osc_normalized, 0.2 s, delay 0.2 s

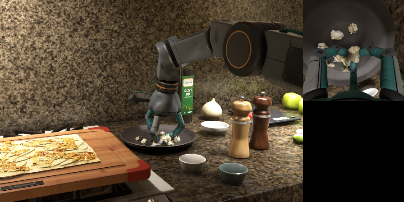R 611 -509 924, 16 -12 -98, -5 -99 12, 28, tips 0 -22 133, 19 11 133, -19 11 134. Camera 309 425 1235, 32 -92 -20, -94 -33 1

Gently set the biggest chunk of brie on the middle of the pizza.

[0.002, 0.002, -0.011, 0.000, 0.000, 0.000, 0.87, 0.000, 0.000, 0.000, 0.000, 0.000, 0.000, 0.000, 0.000, 0.000]
